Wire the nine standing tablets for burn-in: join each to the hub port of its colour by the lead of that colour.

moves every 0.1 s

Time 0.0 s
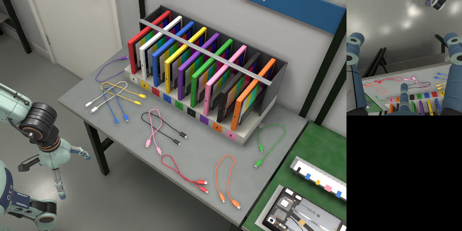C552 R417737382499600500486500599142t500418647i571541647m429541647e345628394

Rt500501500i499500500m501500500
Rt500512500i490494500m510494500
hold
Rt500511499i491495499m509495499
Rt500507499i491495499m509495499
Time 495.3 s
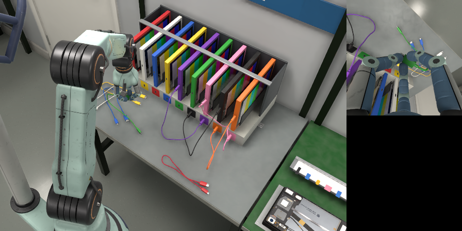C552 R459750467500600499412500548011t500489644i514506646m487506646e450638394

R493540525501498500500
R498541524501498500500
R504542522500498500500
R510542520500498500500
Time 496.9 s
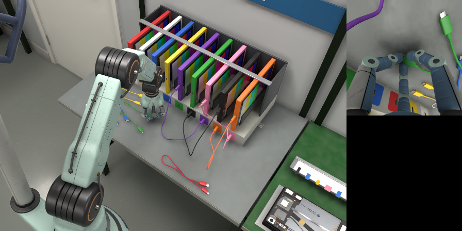C552 R479798482500600500407500538011t500489644i514506646m487506646e464671426

hold
hold
hold
R499500500500499500500t500504498i491497496m509498496
R499501500t500499500i499500500m501500500
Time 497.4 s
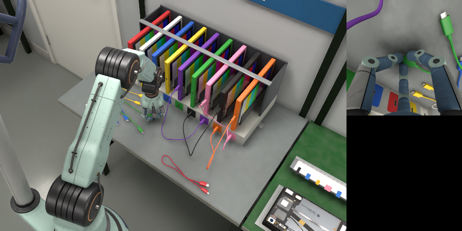C552 R479798482500600500407500537011t500489644i514506646m487506646e464671426

R500500500t500498500i502501500m498501500
Rt500496500i503502500m497502500
R500497500t500497500
R500494500
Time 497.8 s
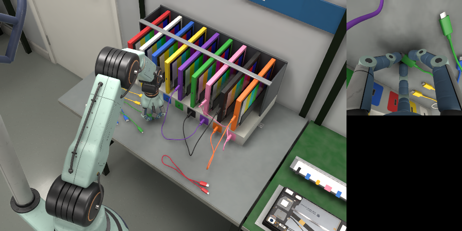C552 R479797482500600500407500537018t500485644i517508646m484508646e464671426

R500490500t500498501m499501500
R500488500t500497501i500501500m499502500
R500492500t500496502
Ri500501500
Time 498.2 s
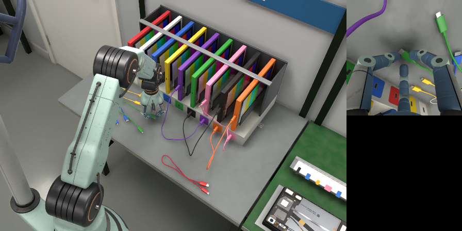C552 R479794482500600500407500537022t500481646i517509646m483509646e463668425

Rt500498501i500501500
hold
R499500501500501499500t500504500i496498500m504498500
R495501502497501494500
R491501504493502487500m504498500
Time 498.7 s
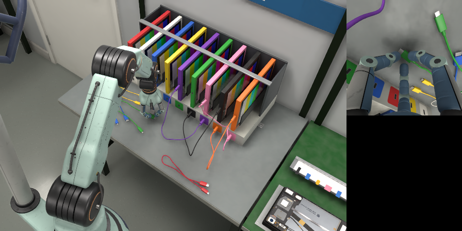C552 R478794482506600496408507538016t500484646i514508646m486508646e462668425

R489501506492503484500t500503499i496498498m505498498
R489502506492502483500t500499500i499500500m501500500
R490502505493502483500t500504498i495497497m505497497
R490502505493503484500t500508497i490495495m509495495
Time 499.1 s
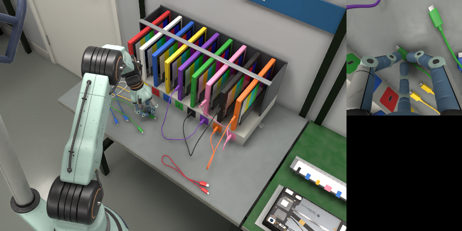C552 R475794484530594485414534539009t500487645i510506645m490506645e452674431

R489502505492503484500t500510495i488493493m512493493
R489502505492502483500t500507497i491495495
R489502505492502483500t500494503i506504504m494504504
R490502505492502484500
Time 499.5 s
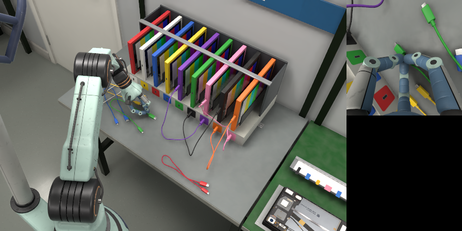C552 R471795486551581473427558536003t500489645i508504644m492505644e443684438

R490503505492502484500
R490503504493503484500
R494502503496502490500
hold
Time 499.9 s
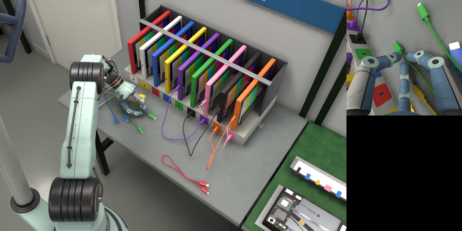C552 R468795488564568465440573533012t500485646i512507646m488507646e435698442

Ri501500500
hold
R501500500t500501500i500499500
R505499498503499506500t500504499i495497498m505497498
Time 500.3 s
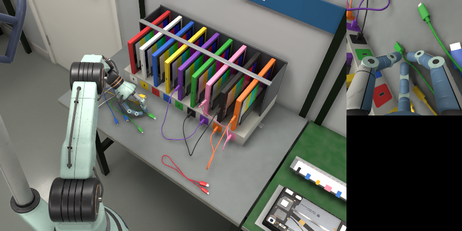C552 R468795488563569465439572533012t500486646i512507646m488507646e435698442

R510498495507499512500t500503500i498499500m502499500
R512498494508499515500t500504498i494497497m506497497
R511498494507499514500t500499501i501501501m499500501
R507501496505500509500t500504499i495497498m504497498
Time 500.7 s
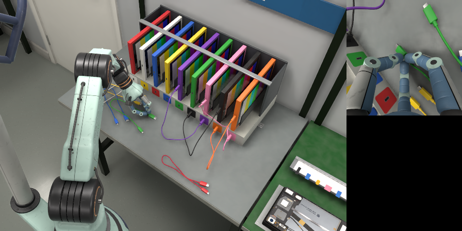C552 R473795486549584474426555539005t500489646i509505645m491505645e443685438

R504504498t500507497i491495495m508495495
R502505500t500499500i502501501m498501501
Rt500497501m497502502
R500501500
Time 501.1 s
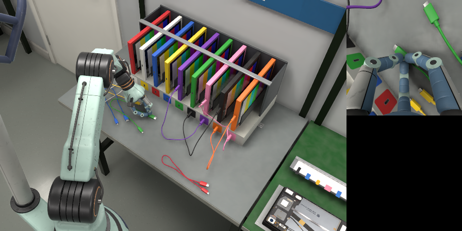C552 R473796485547584475425554540005t500489646i509505646m491505646e444684438

hold
hold
hold
hold
hold
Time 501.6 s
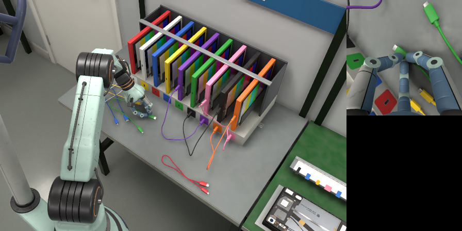C552 R473796485547584475425554540006t500489646i510506646m490505646e444684438

R499500500498499497500
R497501500495498491500
R496501500493497486500
R495501501493497485500
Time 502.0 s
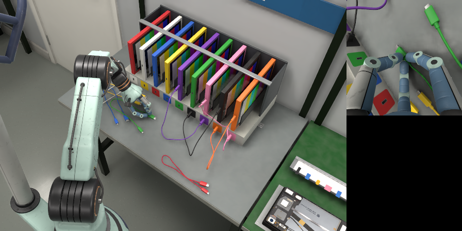C552 R473796485557577471431564534007t500489646i510506646m490505646e441689440

R497501500494497488500
R500503500
R502504499499500498500
R501504499
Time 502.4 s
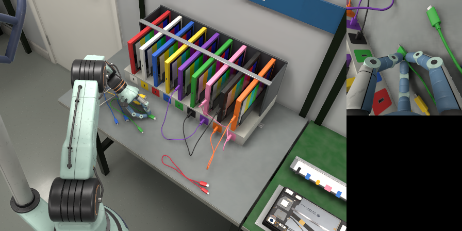C552 R472797485566568469438573529007t500489646i510506646m490505646e437695442

R500503500
R500502500
R500502500
R500503500
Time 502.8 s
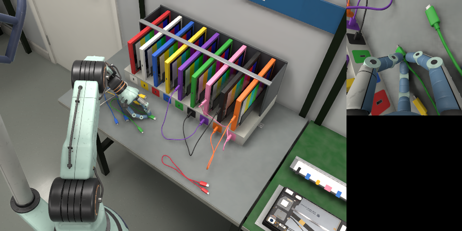C552 R472798485566568469438573529007t500489646i510505646m490505646e437696442

R500503500
R500500500
Ri500502501m499502501
Ri500502501
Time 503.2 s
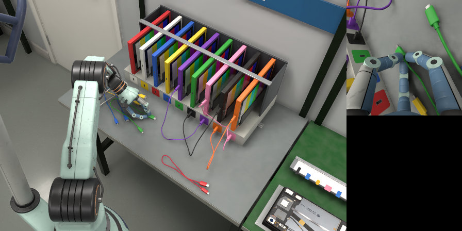C552 R472798485566568469438573529006t500489646i510505646m490505646e437696442

hold
hold
Ri500502501m499502501
Ri499501501m500501501
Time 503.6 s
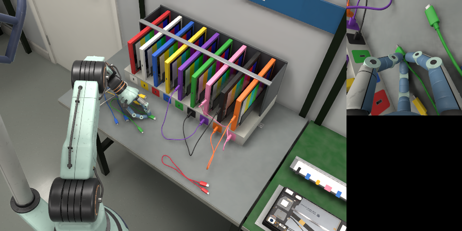C552 R472798485566568469438573529006t500489646i510505646m490505646e437696442

Rt500504500i496499500m504499500
Ri495498500m504498500
R501501500t500504500i495498500m505498500
Rt500499500i499500500m505497500
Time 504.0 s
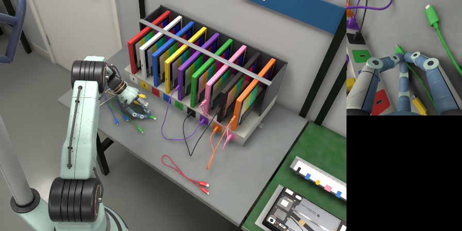C552 R472798485566568469438573529002t500490647i508504648m492504648e437696442

Rm506497499
Rm505498499
Rt500506497i492497496m506497496
R500501500t500509496i488496494m508496494
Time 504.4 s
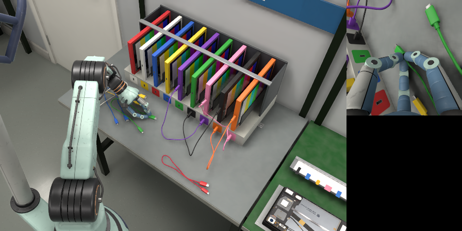C552 R472798485566568469438573529001t500490647i509503648m494503648e437696442

Rt500508497
R500501500
hold
R500502500
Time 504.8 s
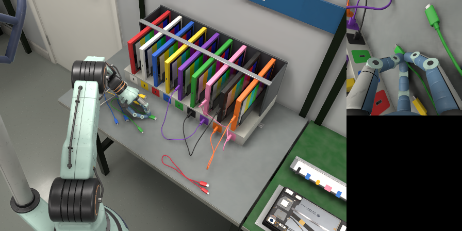C552 R472798485566568469438573529000t500491647i508503647m493503647e437696442

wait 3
R500501500
R500499500
R500496500
R500491500
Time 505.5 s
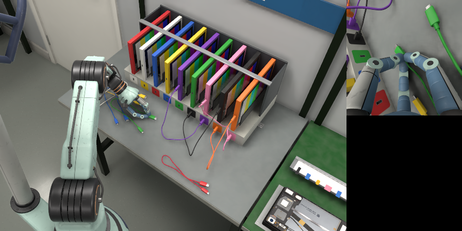C552 R472798485566568469438573529000t500492646i508503647m493503647e437695442

R500487500
R500483500
R500482500
R500487500
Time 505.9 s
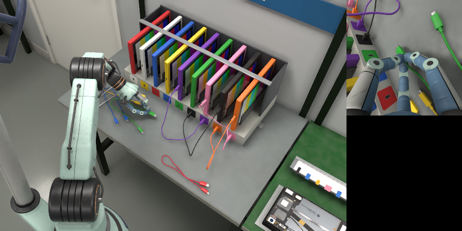C552 R472791485566568469438573529000t500493646i507503647m493503647e437690440

hold
hold
hold
R500496500
R500493500
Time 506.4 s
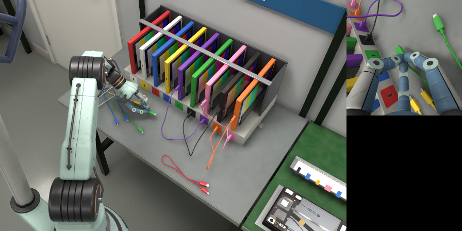C552 R472789485566568469438573529000t500493646i507503647m493503647e437689440

R500494499498497499500
R500497497495493498500
R500497496492489497500
R499497496490488496500
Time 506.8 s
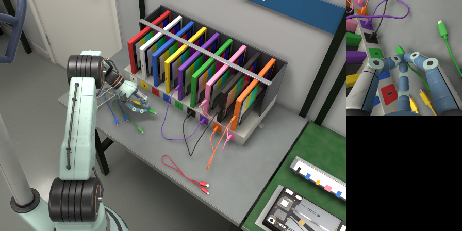C552 R473787484571564471438576518000t500493646i507503647m493503647e436688439

R499496496489487496500
R500496495488487496500
R500496495488487495500
R500497495489487495500
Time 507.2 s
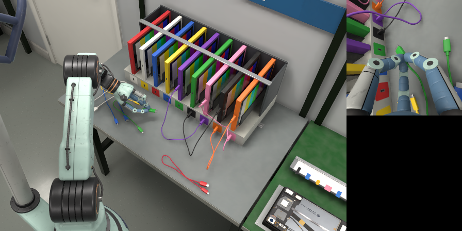C552 R473785482580555475442581492000t500493646i507503647m493503647e433687439

R500497496488487495500
R500497497488488496500
R499497497488488496500
R500497497488487495500
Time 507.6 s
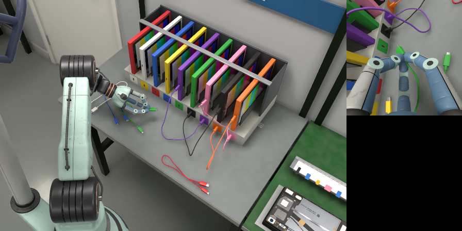C552 R473783481587546482451581467000t500493646i507503647m493503647e430687439

R500497497488488495500
R500497497488489495500
R499497498488488495500
R499497498488488495500
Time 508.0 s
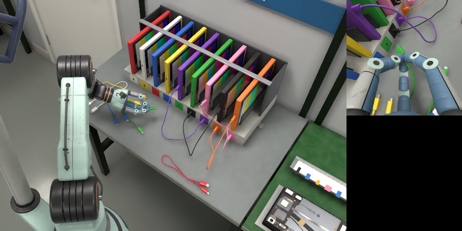C552 R473782480593537491465576445000t500493646i507503647m493503647e428687439

R500497498488489495500
R500497498488489495500
R500497499487488495500
R500497499487488495500
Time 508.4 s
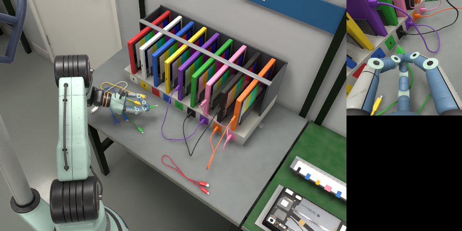C552 R473780480596529502481565427000t500493646i507503647m493503647e427686438

R501497498487489495500
R503497498487490495500
R505498499487490495500
R507499499487489495500
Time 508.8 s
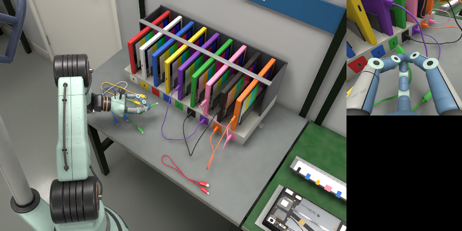C552 R474779479597523512499550413000t500493646i507503647m493503647e427686438

R509500499487489495500
R511501499487489495500
R514502498487489495500
R515504498487489495500
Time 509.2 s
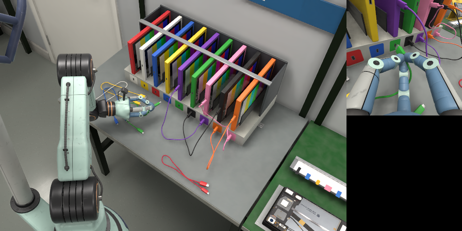C552 R479779479595520524517532407000t500493646i507503647m493503647e430685438

R517506498487490495500
R518508498487490495500
R518511497486490495500
R518513497487490495500
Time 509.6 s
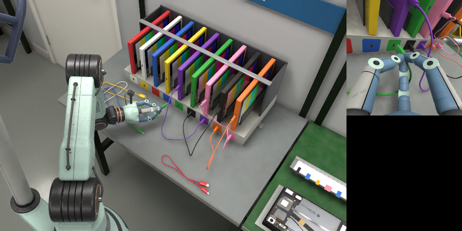C552 R486783479592519534533510406000t500493646i507503647m493503647e437687439

R515512498490491495500
R513512500492493496500
R514513505495497498500
R516513509
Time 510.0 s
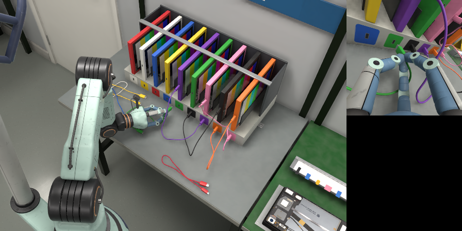C552 R493788479589518541542497409000t500493646i507503647m493503647e443691440

R513510509
R510507507
R504503504
R501501501500499500500
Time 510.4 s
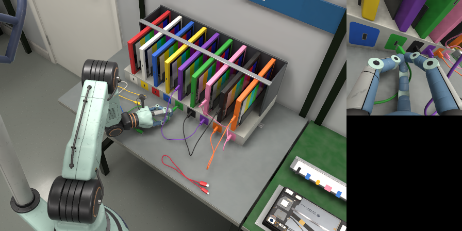C552 R497792482589518541542497409000t500493646i507503647m493503647e446695441

hold
hold
hold
R502501501
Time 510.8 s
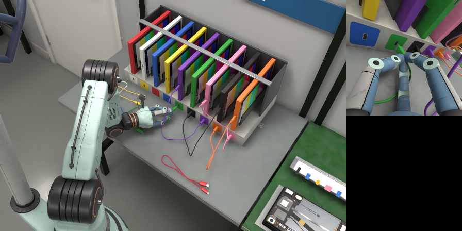C552 R497792483589518541543497410000t500493646i507503647m493503647e446695441

R503501503
R503501504500499500500
R502500503
R502500502
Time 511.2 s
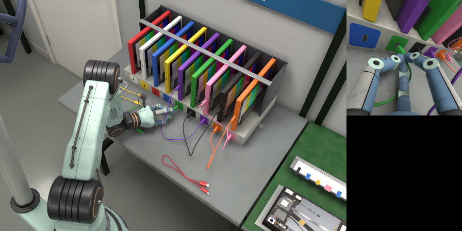C552 R498792484589518542543497410000t500493646i507503647m493503647e447695441

R501500502
R501500502
hold
R501499501
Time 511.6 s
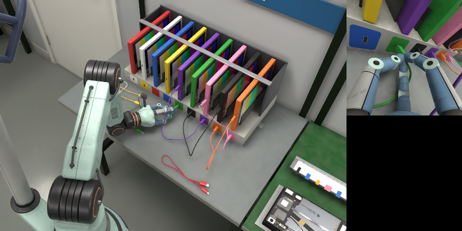C552 R499792485589518542543497410000t500493646i507503647m493503647e447695441

R502498501
R503498501
R502499501
R501500502500500499500
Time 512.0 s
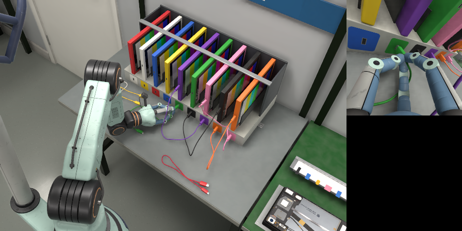C552 R499791485589518542543497410000t500493646i507503647m493503647e448695441

R502501504499500499500
R503502505497500499500
R503503504497499499500
R502504504497499499500
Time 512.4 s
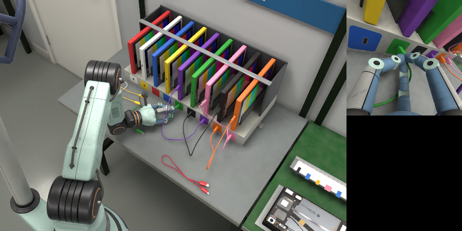C552 R500792486589518542544493410000t500494646i507503647m493503647e448696441

R504504505497499500500
R505503506t500504498m510495495
R505502506499500500500t500504498i490494495m511494494
Rt500505497i489493494m512494493
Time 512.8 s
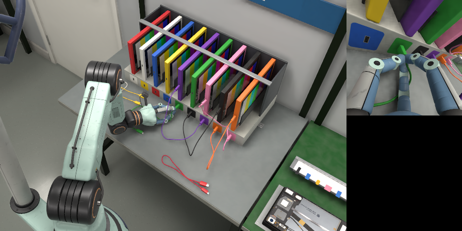C552 R500793487589519541544490411000t500495645i505504646m493503647e448696441

Rt500505497i489492493m513493492
Rt500506497i489492493m513493492
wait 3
R503501502
R502501501
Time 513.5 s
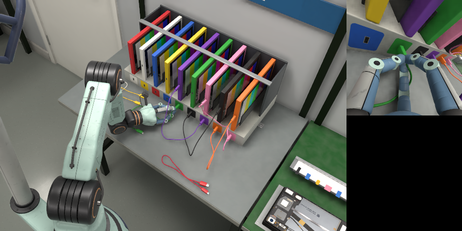C552 R500793487589519541544490411000t500494645i505504646m493503647e448697441

R501500500
R500500499
R499500498
Rt500503498i492495496m510496495
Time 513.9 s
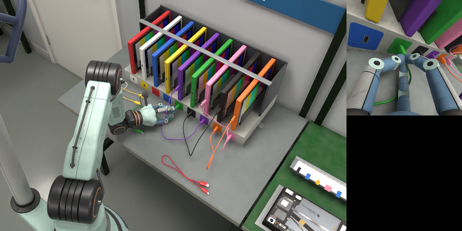C552 R500793486589519542544491411000t500494645i505504646m493502647e448696441

Ri493495496m509496495
Rt500504498i492495495m510496494
Rt500505498i491494495m512495494
Rt500506497i490494494m513495493
Rt500504498i492495495m510496494
R498498499t500497500i500500498m502501497
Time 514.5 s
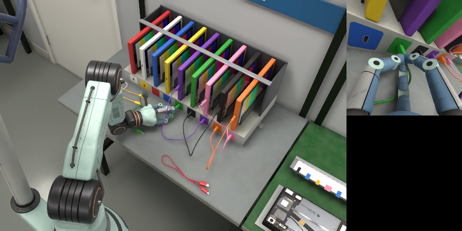C552 R500793486589519542544491411000t500493646i505503646m493502647e448696441

R496497499t500490501i508505500m494506499
R494496499t500489501i510506500m492507499
R489495499i510506501m493508499
R484494499i506503501
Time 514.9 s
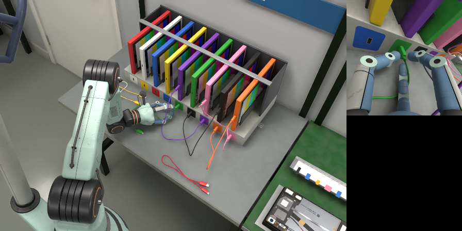C552 R497791486589519542544491411019t500482647i515509646m483508647e447695441

R479490497m498505499
R477483496
R483484497m501499500
R492492499
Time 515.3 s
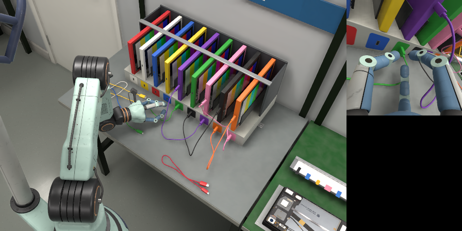C552 R489785485589519542544491411022t500482647i516509647m483511646e440689440

hold
hold
R496496501502502501500t500505500i495498500m504497500
R491491502505504503500
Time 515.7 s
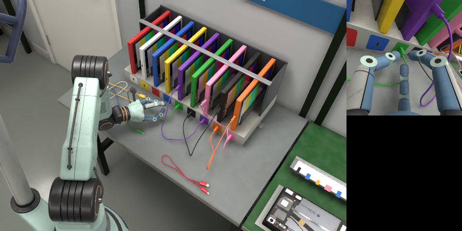C552 R488784485589519540542493410017t500484647i514508647m485509647e440688440

R485488503509507505500t500505500i495497500m504497500
R482488504512509506500t500504500i496498500m504498500
R481490503513510506500t500503499i497498498m503498499
R482493501513511505500t500506497i492495496m507496496
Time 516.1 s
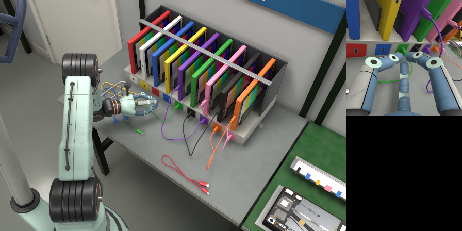C552 R480779486593521532530513405006t500489646i509506646m489506646e433685438

R485496500514511505500t500501500i499499500m502499500
R487498499514510505500t500499501m500500501
R489499498513510505500
R490500497513511505500
